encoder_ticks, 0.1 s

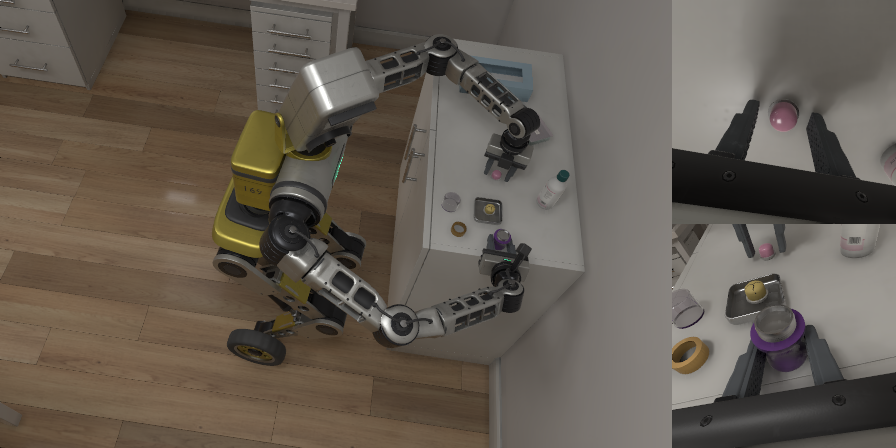R joints 72 21 -79 59 -41 58 -81, 547 38 16, -7 92 -39, 100 8 0, 38. L joints 95 44 -95 82 94 -89 121, 517 251 20, 0 0 -100, 99 -13 0, 48. Torso joints 262. Base. Camera 235 -791 1289, -7 51 -86, 97 25 7
2862,2286,1154,2718,1580,2712,1124,38,3131,2546,963,2983,3117,1039,3419,48,262,0,0,2048

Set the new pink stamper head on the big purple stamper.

2862,2286,1154,2718,1580,2712,1124,0,3132,2546,963,2983,3117,1038,3419,19,262,0,0,2048
